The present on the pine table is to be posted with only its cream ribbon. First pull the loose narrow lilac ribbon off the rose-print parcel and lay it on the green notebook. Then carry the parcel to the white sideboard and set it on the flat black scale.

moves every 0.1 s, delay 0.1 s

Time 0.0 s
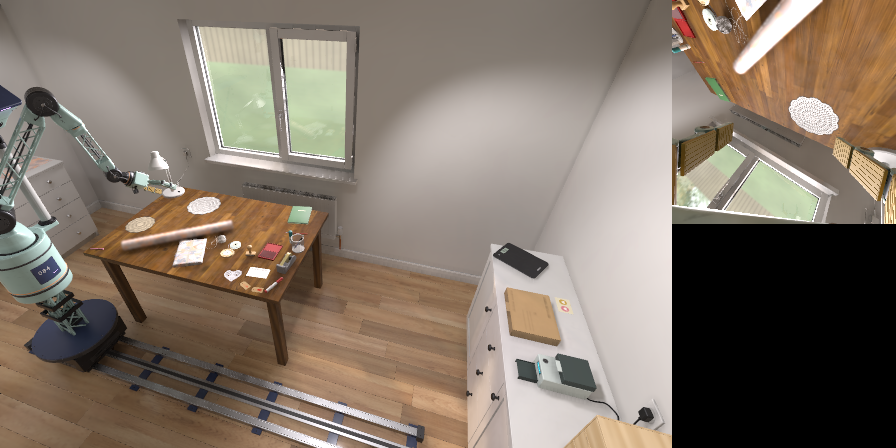C536 R220786739558563551419542541176e141621671

hold
B502500500
B509500500
B518500500
B527501500
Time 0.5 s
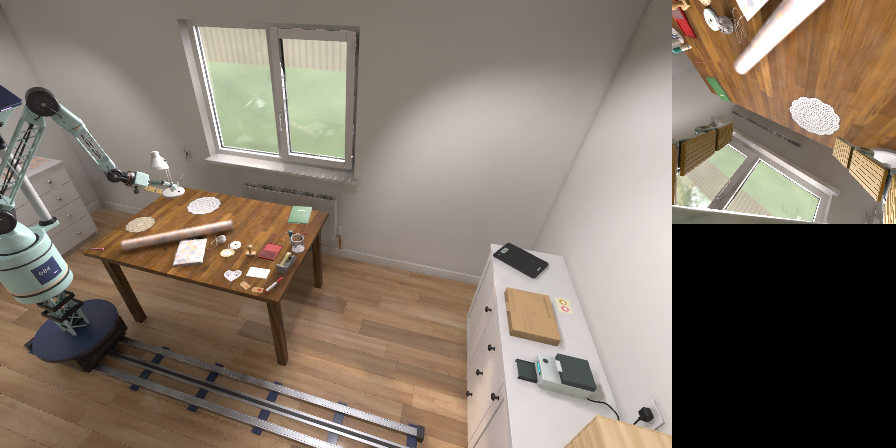C536 R222786738559563551419542541176e142621671

B534501500
B542500500
B549501500
B554502500
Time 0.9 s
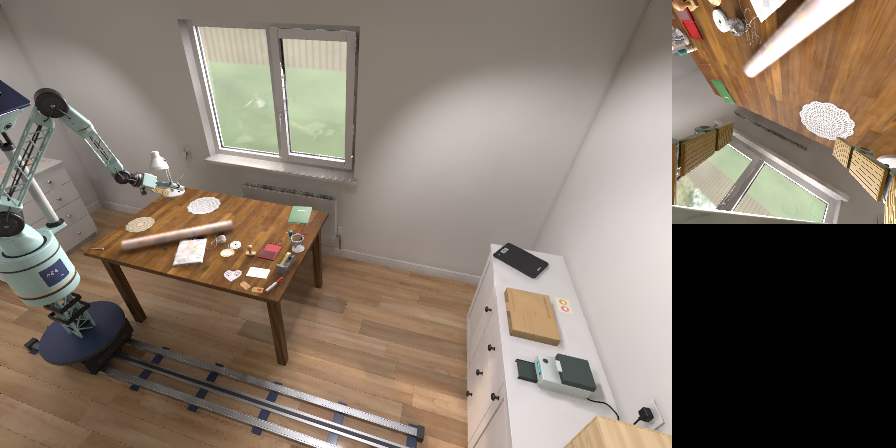C536 R237786733559563551419542541176e155621667

B558501500
B562501500
B565501500
B566501500
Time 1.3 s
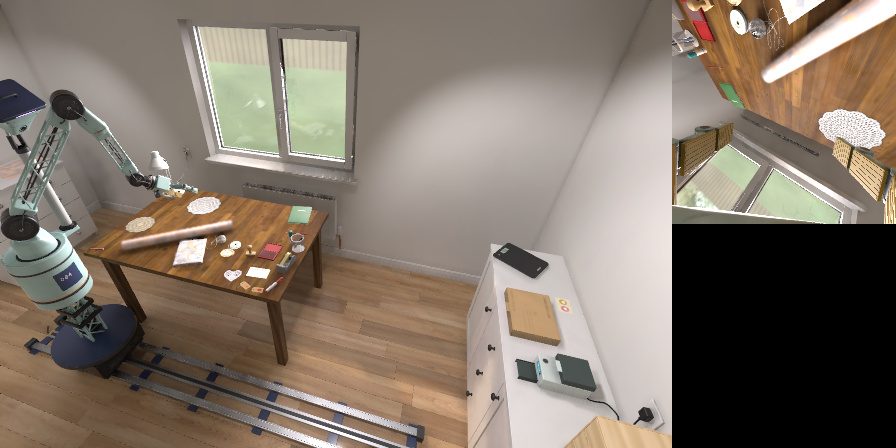C536 R262786725558563551419542541176e179621659

B565502500
B564501500
B562501500
B558501500
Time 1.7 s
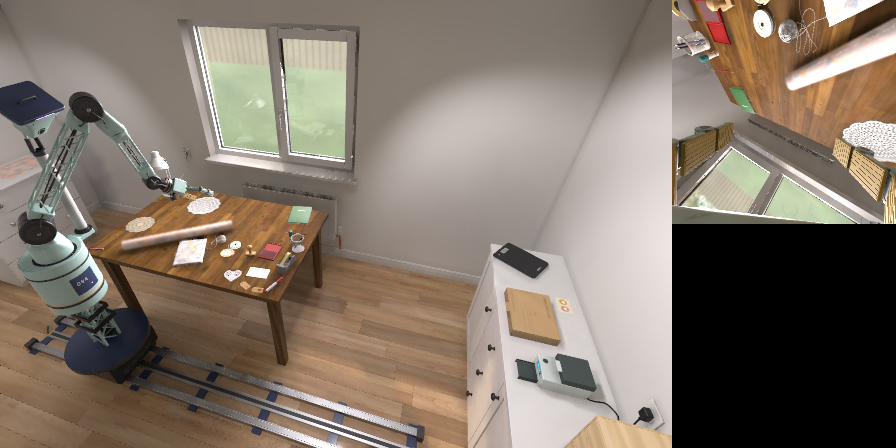C536 R289786717558563551419542541176e207621650

B553501500
B547501500
B541501500
B533501500
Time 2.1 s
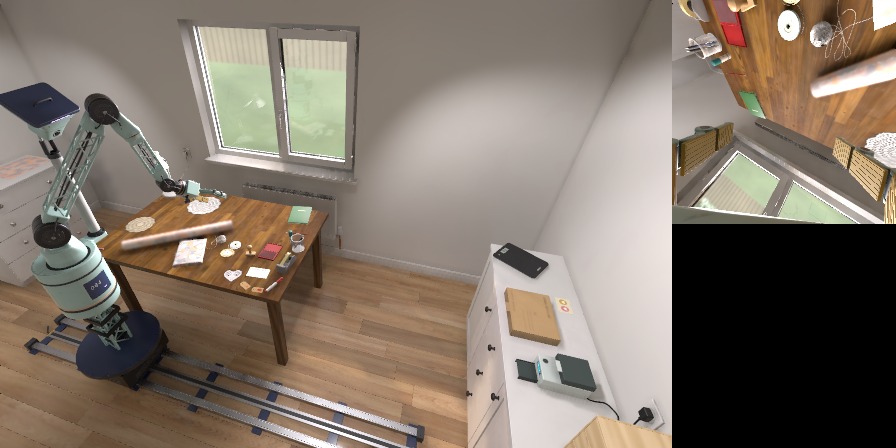C536 R310786710558563551419542540176e229621643

B525500500
B517500500
B508500500
B502500501
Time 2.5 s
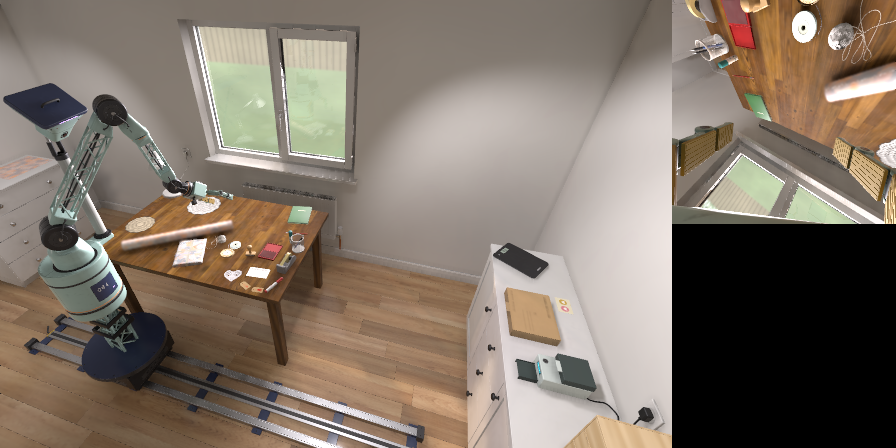C536 R320786707558563551419542540176e241621640

B501500504
B503500508
B505500512
B507500516
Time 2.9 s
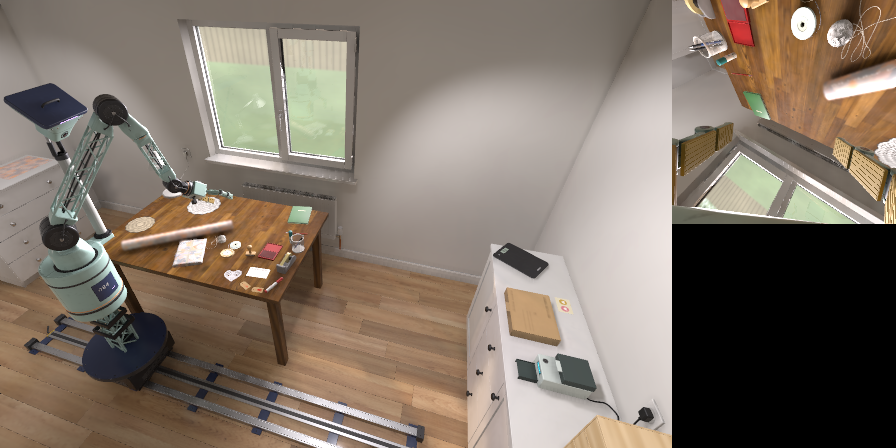C536 R318786710557563552418542539176e241621641

B509500520
B511500524
B513500527
B515499531
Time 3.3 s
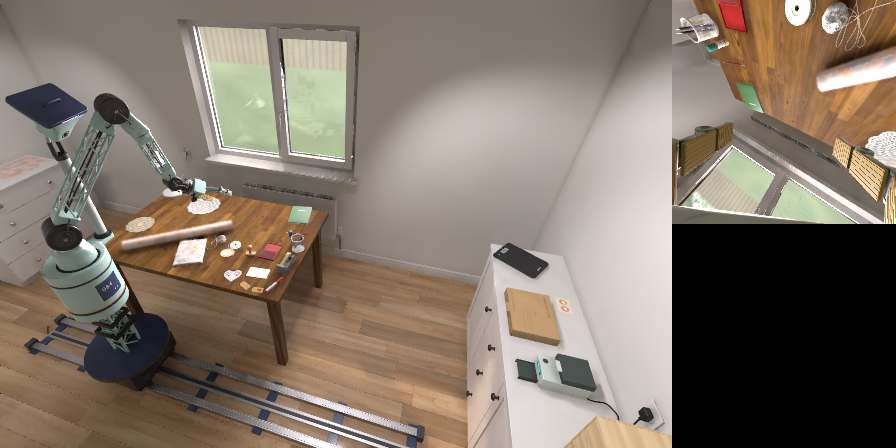C536 R313786719554563555416542534176e240621645

B517499535
B520498538
B522497542
B525496545
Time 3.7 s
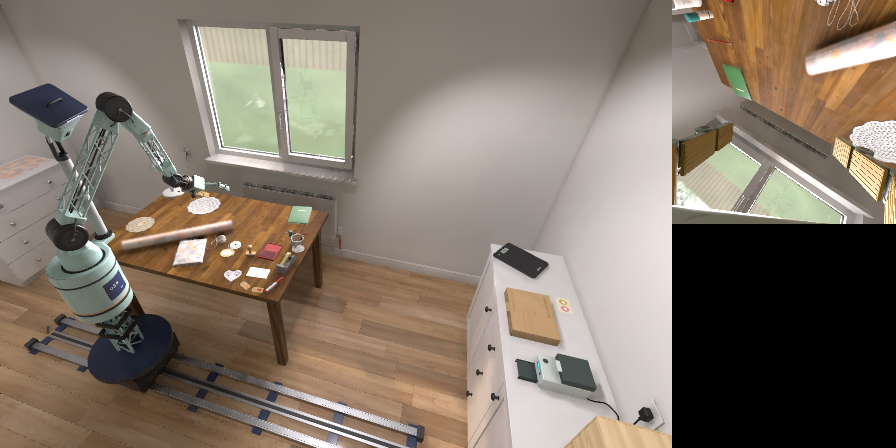C536 R305786732548563561413542525176e240621650

B528495548
B531493550
B534491553
B537489557
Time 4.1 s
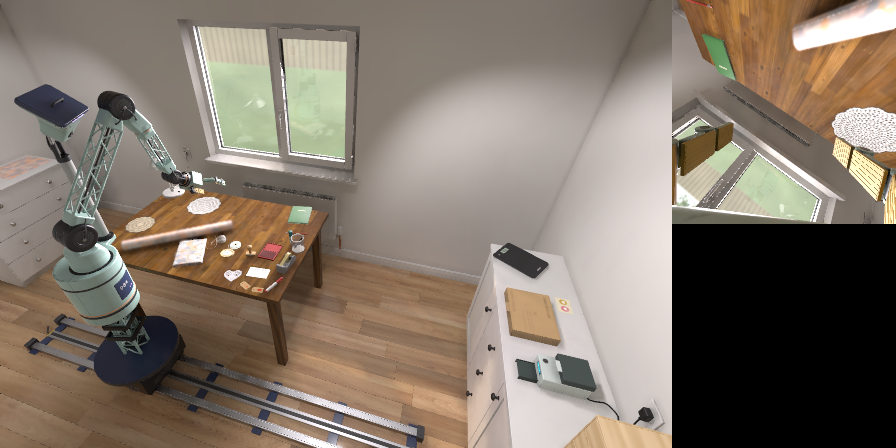C536 R292786747539563567410543512176e239621656

B540485560
B543482562
B546480564
B547476566
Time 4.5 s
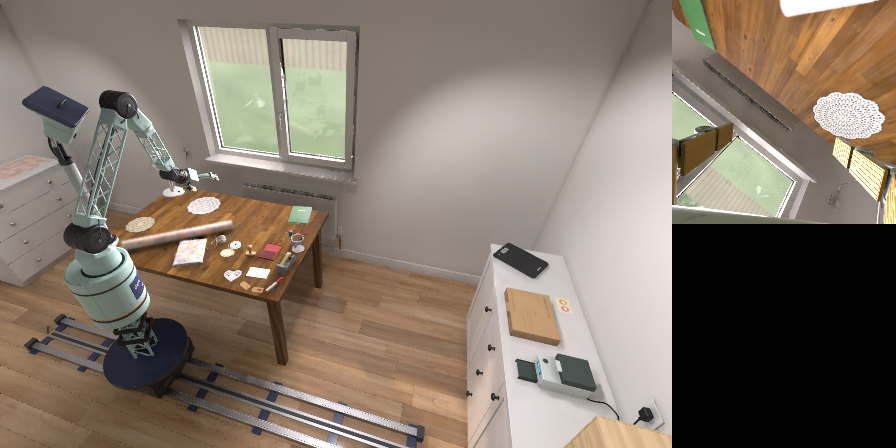C536 R276786758526563573410543495176e240621661

B549471569
B550467570
B551463572
B551459573
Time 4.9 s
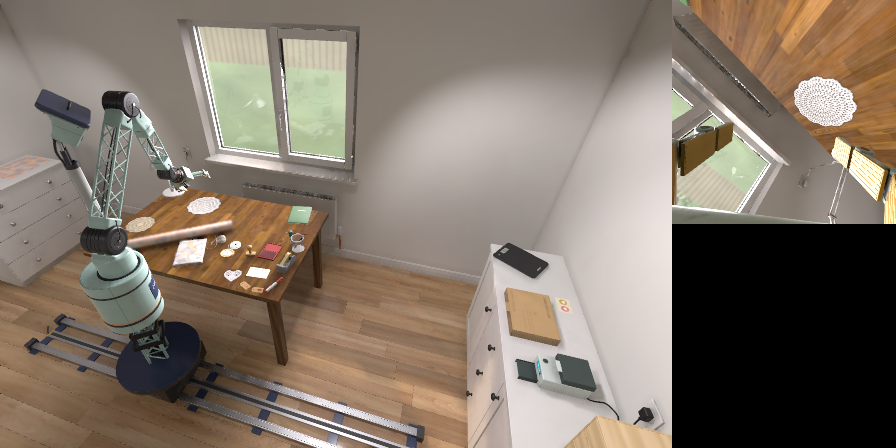C536 R258786763510563577413543477176e243621660

B551453575
B550448577
B549445577
B546441578
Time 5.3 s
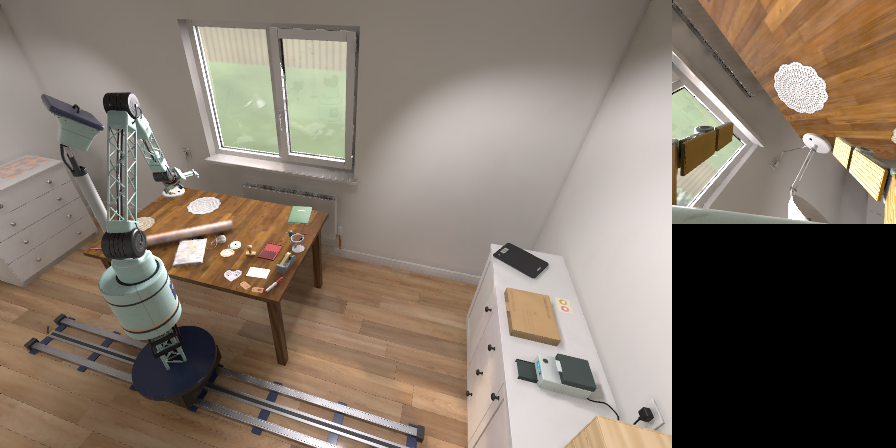C536 R239786757493563577420543457176e248621654

B542438578
B540435579
B535433578
B531430578
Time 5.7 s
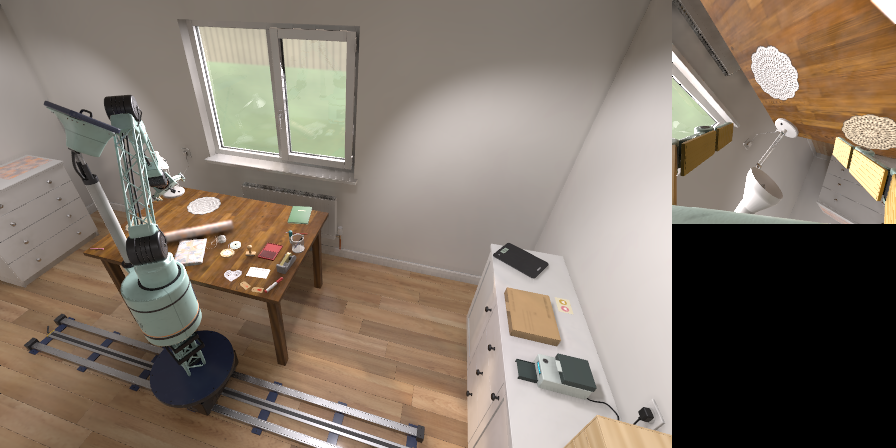C536 R222786739475564573432543440176e254621642

B527429579
B522429579
B517430578
B513431576
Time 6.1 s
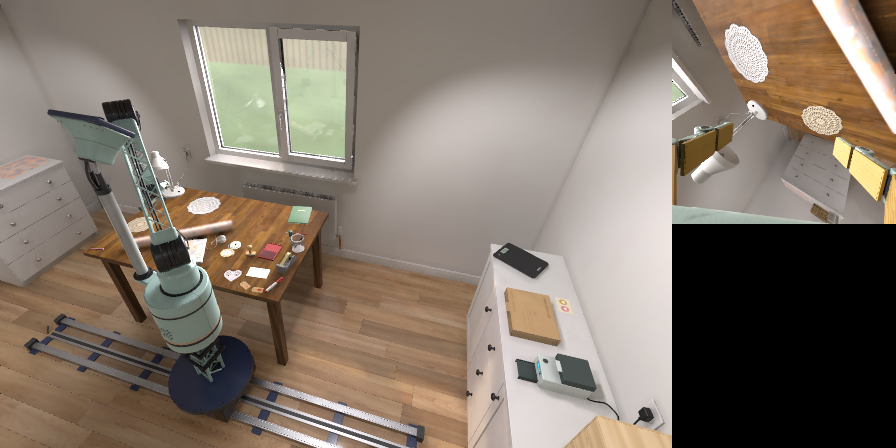C536 R207786708458563565449543426176e262621623

B509432575
B504435573
B500438572
B497441571
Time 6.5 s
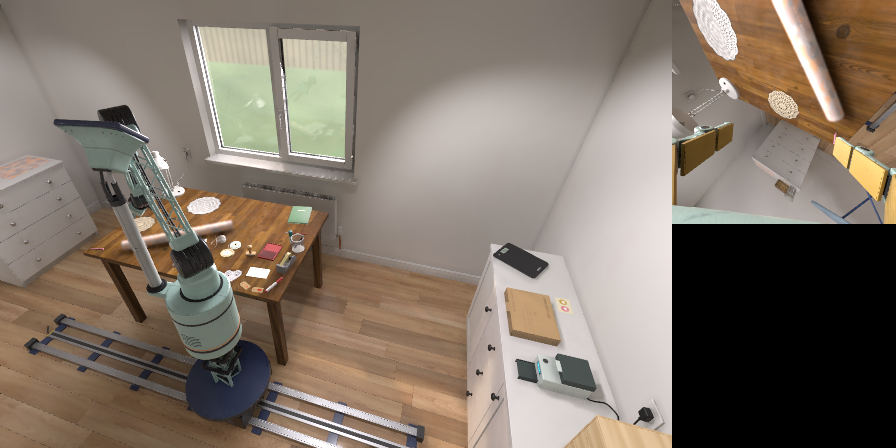C536 R197786671445563554467543416176e270621601

B495444570
B492448568
B490453565
B489457563
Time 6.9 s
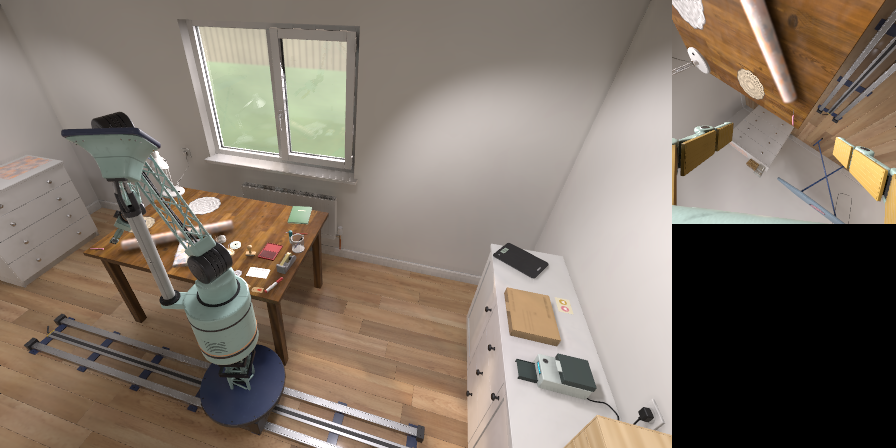C536 R192786630435563541485543411176e278621577

B487461560
B487465557
B487469555
B487473552
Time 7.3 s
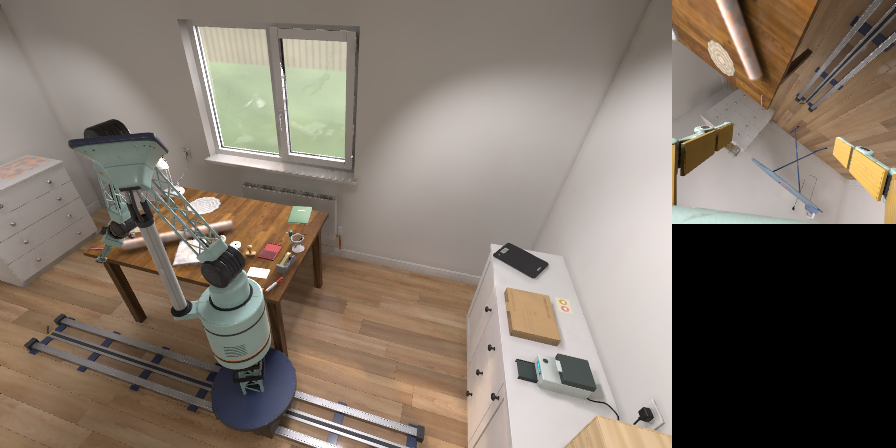C536 R190786592428563529501543410176e285621556

B488476549
B488479546
B488482543
B489484540
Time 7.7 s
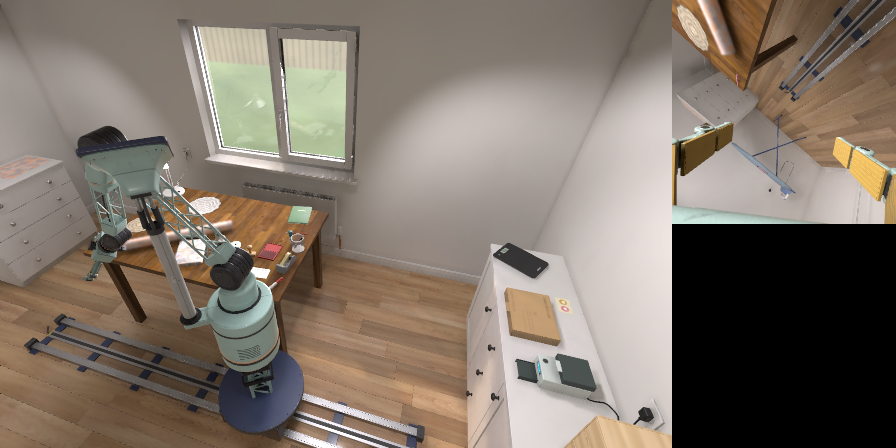C536 R190786560425563518515543411176e291621537

B491487536
B492489532
B493491528
B493493525
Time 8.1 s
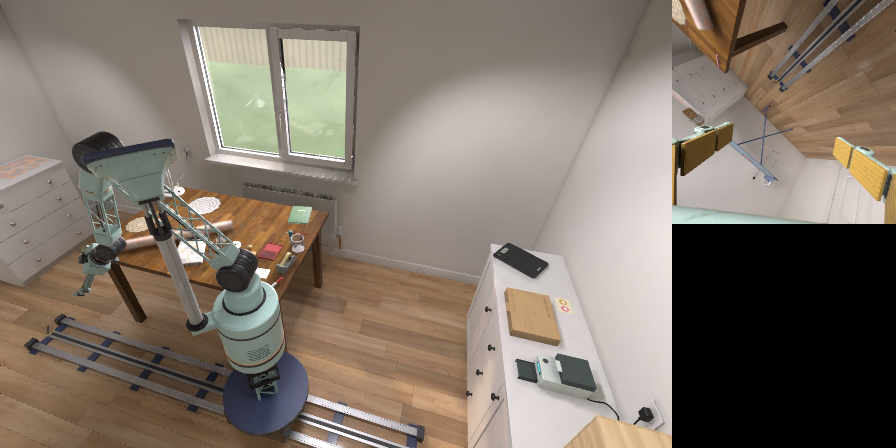C536 R192786536423563510524543413176e294621524

B494494522
B496495518
B497497513
B498498509
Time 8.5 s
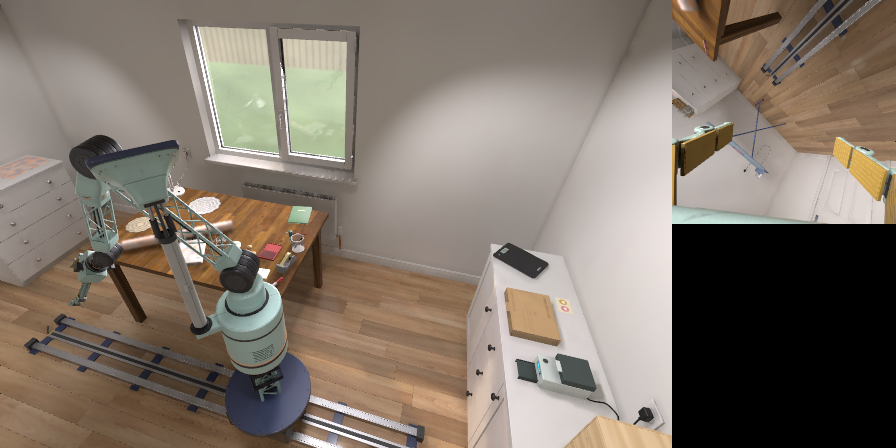C536 R193786522423563505529543414176e297621516

B499498506
hold
hold
hold
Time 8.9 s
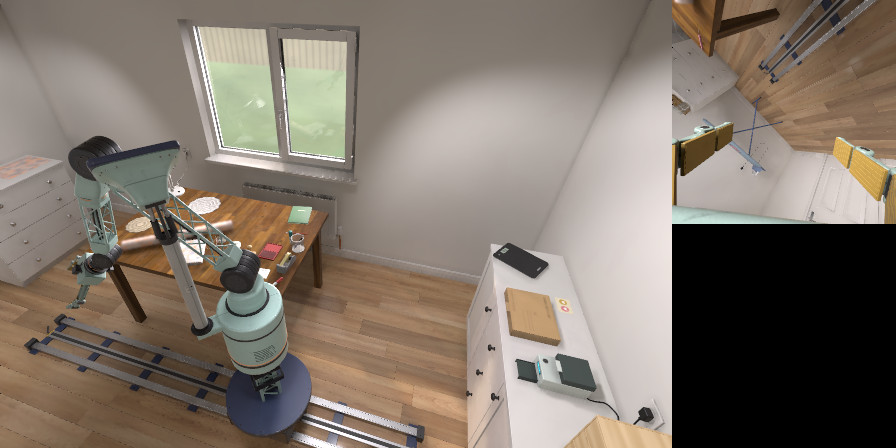C536 R194786519423563503531542415176e297621514

hold
hold
R502502508503499499460
R505504518506497497460
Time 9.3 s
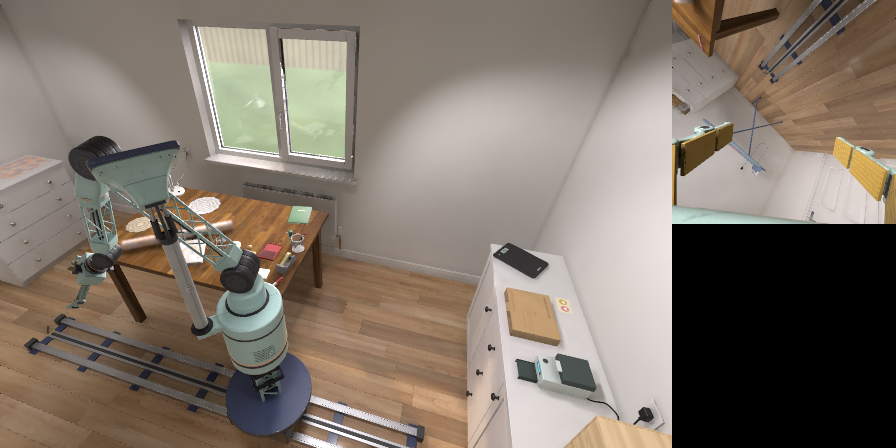C536 R194786519423563503531543415176e297621514

R507506530509496494460
R510507538512494493460
R512508543514493492460
R513509546514493491460
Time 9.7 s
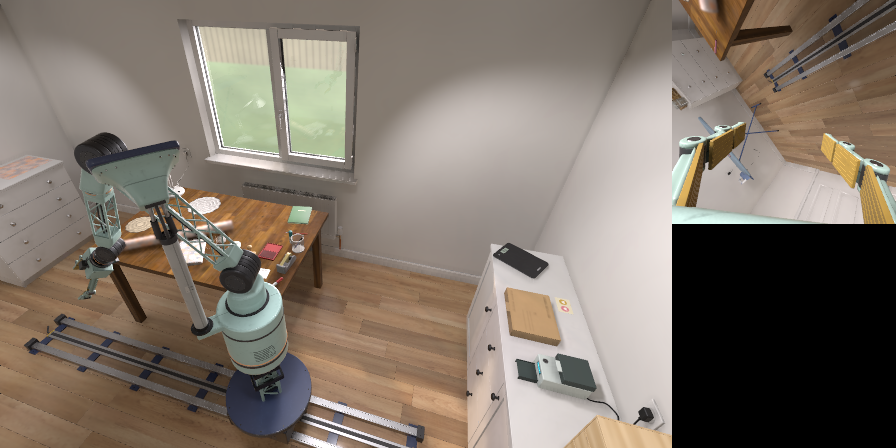C536 R198789533428569507542552425136e299620520

R513509545514493490460
R515509546513493489460
R516509546513492489460
R517509546512492489460
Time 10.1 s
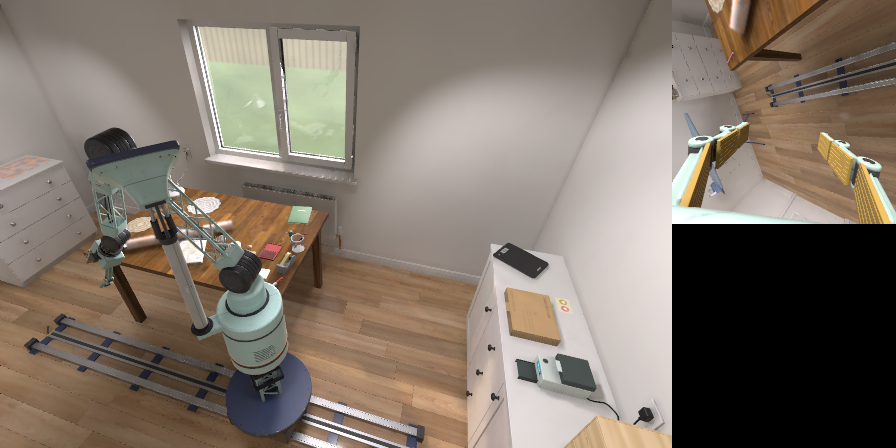C536 R204793553437577513558558443124e301620530

R518510546511492489460
R520510546511491489460
R520511546511490489460
R522511546510490488460
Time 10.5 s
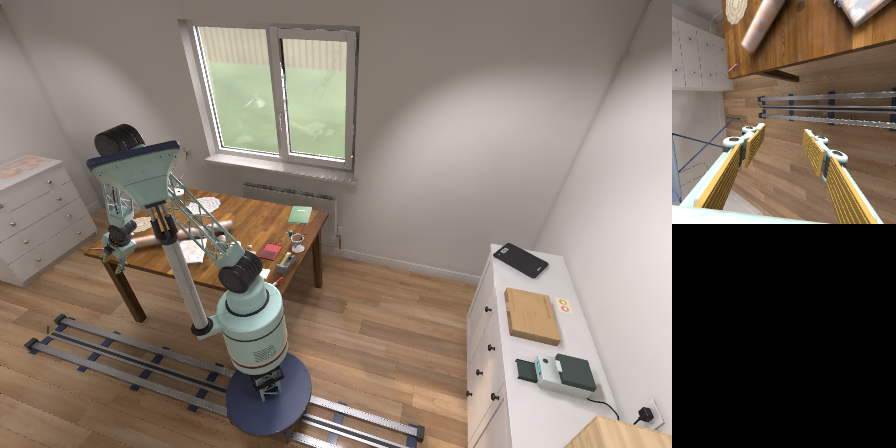C536 R212797573447583517575555462067e304620540

R523510545509490488468
R525511546508489488500
R526512546507488488500
R526511545506488488500
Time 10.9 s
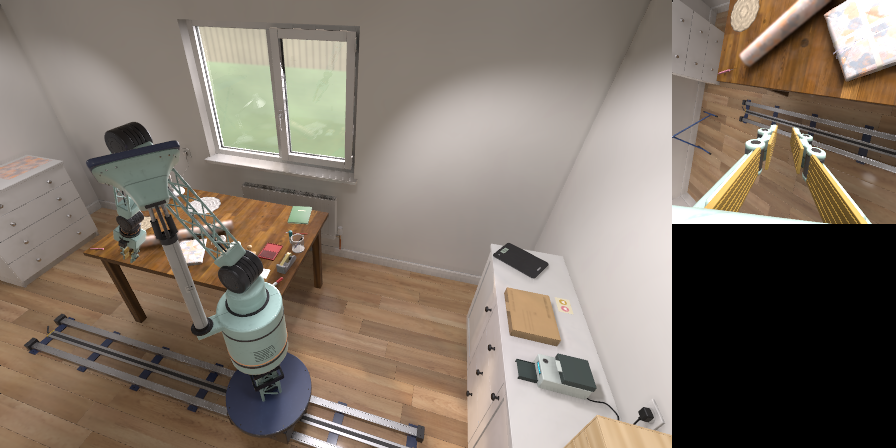C536 R223802592459589519588544483028e306622551

R524509538504490490500
R520506533502493492500
R519505530501493493500
R521506531501491492500
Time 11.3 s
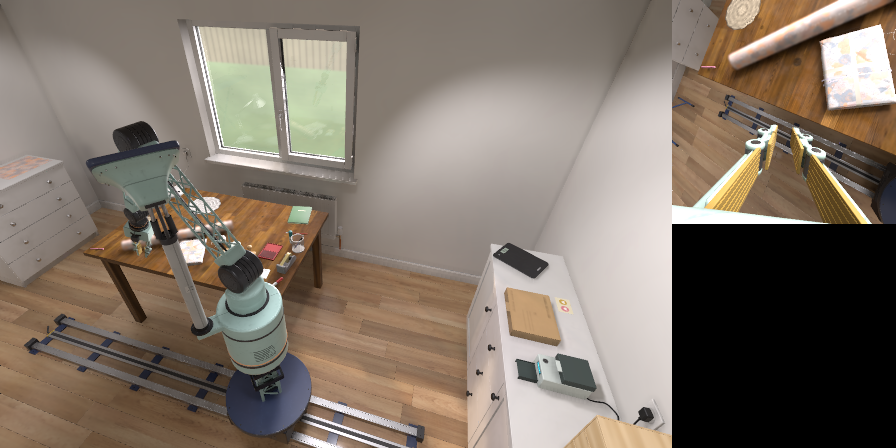C536 R232806606469593518595532498028e307624560

R527510537502489491500
R531512541502487490500
R533512541501486489500
R534511540500486489500
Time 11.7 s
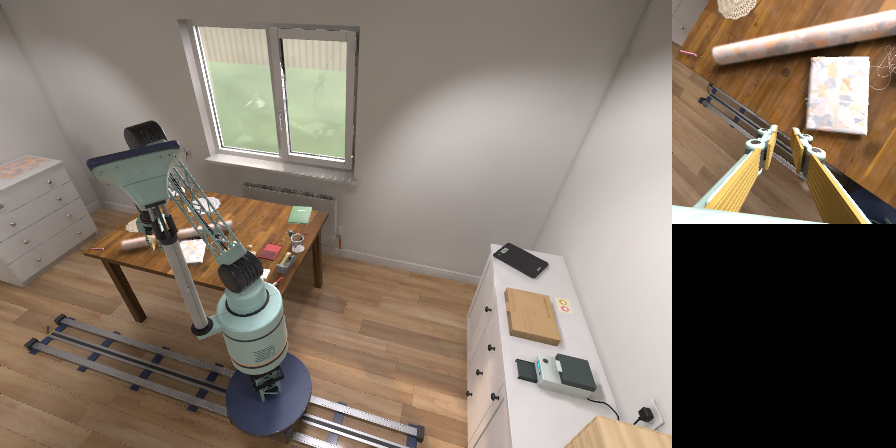C536 R244810622479597514597519516028e310627571

R536512539499486490500
R537512538499486490500
R537512537498486491500
R536513535497486491500
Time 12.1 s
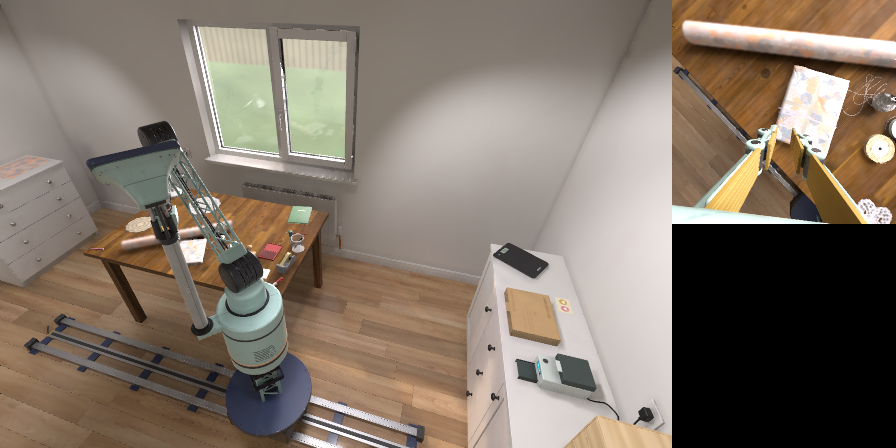C536 R260815639490599508593507537028e315632585

R536512534497486492500
R531510528497488494500
R523507521498491496500
R514504512499495497500
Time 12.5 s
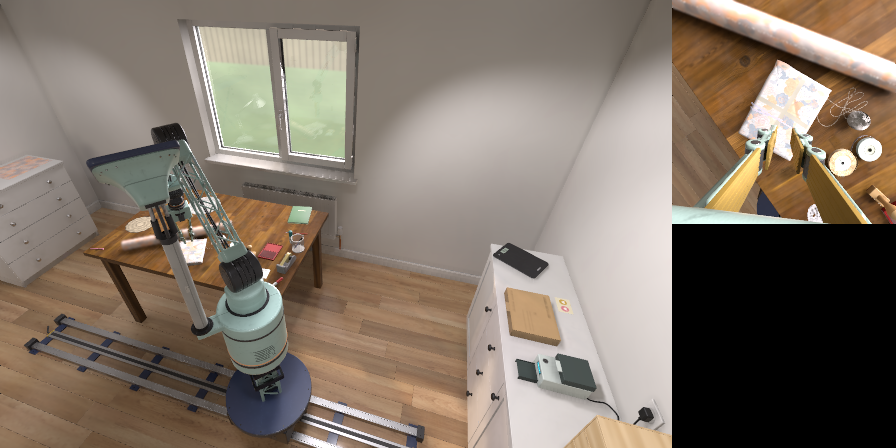C536 R274820652498600500584502554028e320639599

R505502505
hold
R500500499501500499500
hold
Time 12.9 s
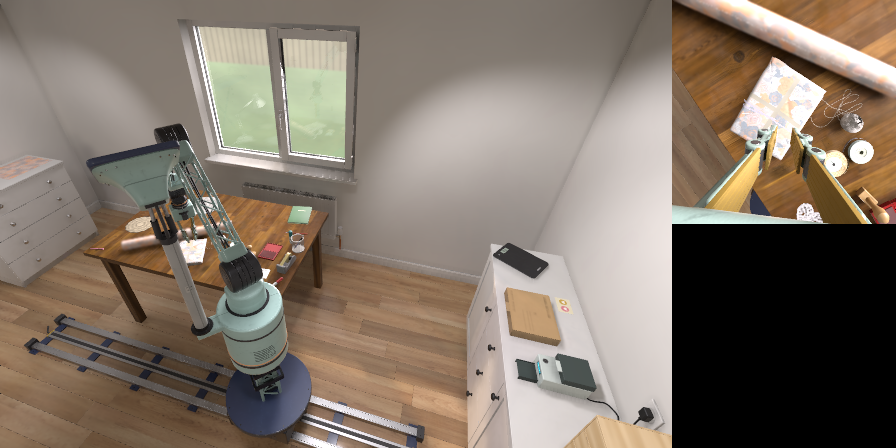C536 R277821655500600499583501556028e321641602

R501504499
R503514498
R505526497500501500500
R507537497500502500500
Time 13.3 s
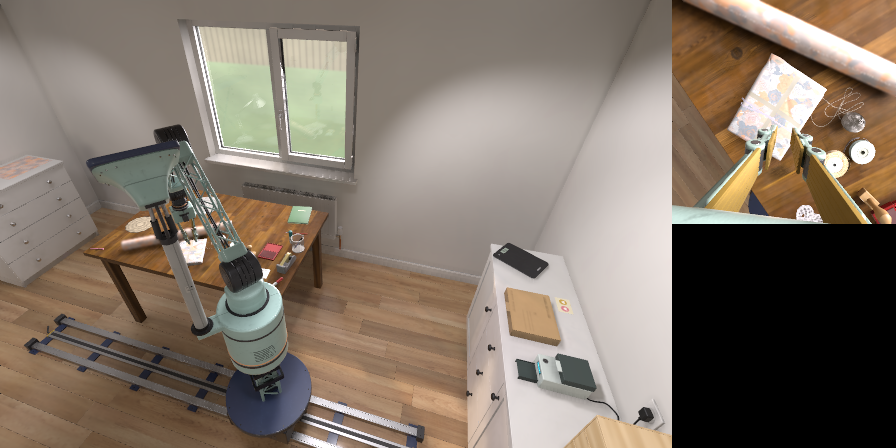C536 R278825654500600500583500556028e320642602

R507538497500502500500
R505530498
R502518499
R501508499
